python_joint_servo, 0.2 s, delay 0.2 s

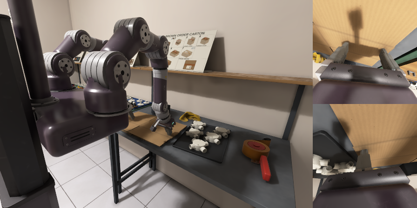R joints -11 47 40 90 9 -26 -1, 485 -126 31, 48 1 -88, -3 100 0, 0. L joints 14 47 39 92 -30 -27 21, 474 240 34, 46 -12 -88, -4 99 -16, 94. Torso joints 794. Base. Camera -171 -557 456, 74 60 -30, 64 -77 2
right.servo_j([-0.184, 0.828, 0.698, 1.574, 0.165, -0.459, -0.017])
right.gripper.move(0.000)
left.servo_j([0.245, 0.825, 0.679, 1.609, -0.526, -0.471, 0.367])
left.gripper.move(0.094)
torso.move(0.794)
base.move(0.000, 0.000, 0.000)

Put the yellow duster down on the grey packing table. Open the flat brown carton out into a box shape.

right.servo_j([-0.254, 0.813, 0.716, 1.610, 0.260, -0.482, -0.009])
left.servo_j([0.305, 0.840, 0.656, 1.616, -0.638, -0.470, 0.385])
